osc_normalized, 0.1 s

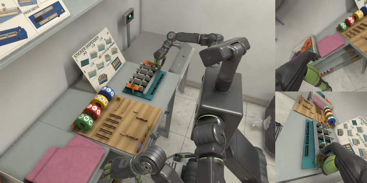R 393 -502 846, 0 -1 -100, 59 81 0, 17, tips 14 31 124, 24 64 126, 6 63 125, -10 40 60, -21 39 54. L 310 438 1020, -1 0 -100, -100 0 1, 96, tips 15 12 123, 21 -106 124, 4 -106 125, -13 -107 122, -28 -104 102. Base. Camera 147 783 1792, 23 -70 -68, -95 -31 0

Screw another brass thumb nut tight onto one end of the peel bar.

[-0.004, 0.004, 0.003, 0.001, 0.004, -0.263, 0.95, 0.000, 0.000, 0.000, 0.000, 0.000, 0.000, 0.000, 0.000, 0.000, 0.000, 0.000, 0.000, 0.000, 0.000, 0.000, 0.000, 0.000, 0.000, 0.000, 0.000, 0.000, -1.00, 0.000, 0.000, 0.000, 0.000, 0.000, 0.000, 0.000, 0.000, 0.000, 0.000, 0.000, 0.000, 0.000, 0.000, 0.000, 0.000, 0.000, 0.000]
